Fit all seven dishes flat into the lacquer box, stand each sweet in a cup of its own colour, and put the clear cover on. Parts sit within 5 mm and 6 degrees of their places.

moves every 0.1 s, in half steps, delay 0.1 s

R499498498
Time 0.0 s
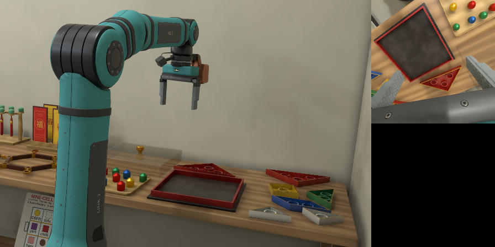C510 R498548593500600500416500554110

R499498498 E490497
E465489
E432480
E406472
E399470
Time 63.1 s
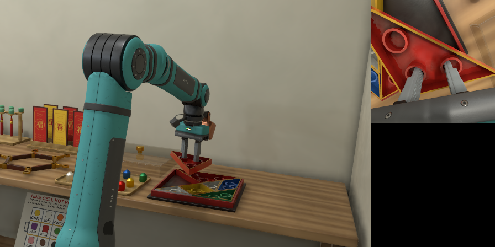C510 R511598614500600501417500556038

R468536427497566500500
R479528449497546500500
R489516472499526502500
hold
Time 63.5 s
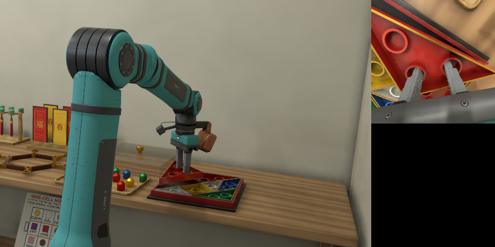C510 R505604599500600500453500588038

hold
R499496497
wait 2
R499498497
R498502499
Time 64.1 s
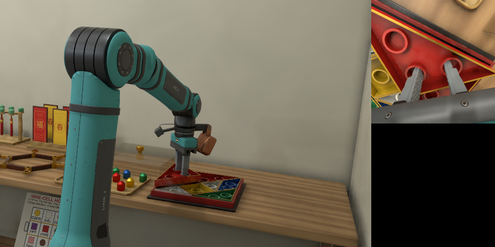C510 R504605597500600500457500590038

R498506499
R498508499
R501510498
R501510498
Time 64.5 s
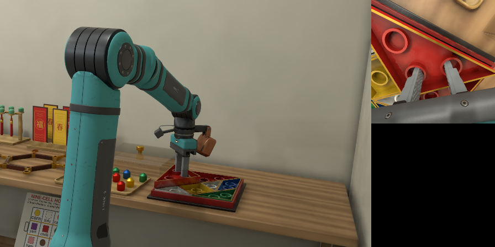C510 R504606597500600500457500590038

R501510498
R499510497
R499508497
R499508497
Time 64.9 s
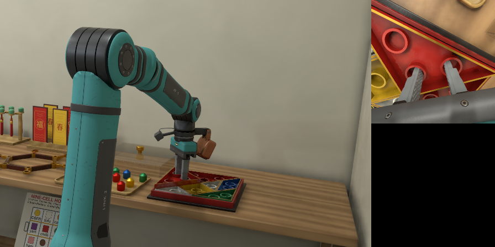C510 R504609597500600500457500590038

R501510498
R501510498
R499510497
R499506497
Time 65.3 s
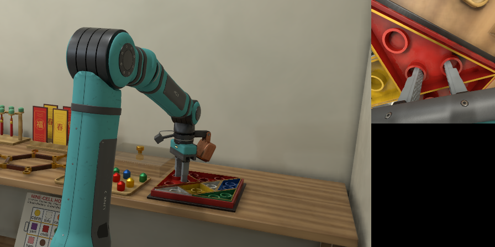C510 R504611597500600500457500590038

hold
hold
hold
R499500497500500500510
R499500497500500500509
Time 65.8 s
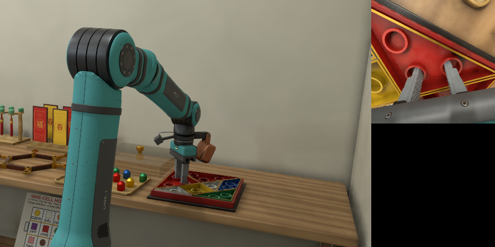C510 R504612597500600500457500590038

hold
R500498500
R500494500
R500480500
